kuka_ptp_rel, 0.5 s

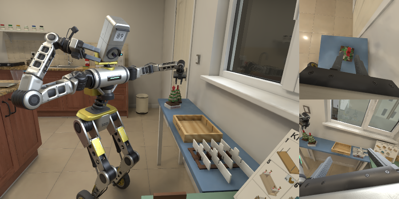R joints 59 72 30 138 -58 87 7, 230 -213 1236, 69 66 -29, 71 -56 42, 110. L joints 86 102 -75 88 -120 109 100, 220 695 974, -27 43 -86, 85 53 0, 34. Torso joints 335. Base. Camera 958 -771 1276, -56 78 -28, 80 59 3

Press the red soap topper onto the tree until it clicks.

R: PTP_REL {A1 0.55, A2 -0.34, A3 -0.38, A4 0.07, A5 -0.16, A6 0.31, A7 0.24}
L: PTP_REL {A1 -20.62, A2 -1.11, A3 24.33, A4 -0.19, A5 2.93, A6 4.96, A7 0.30}
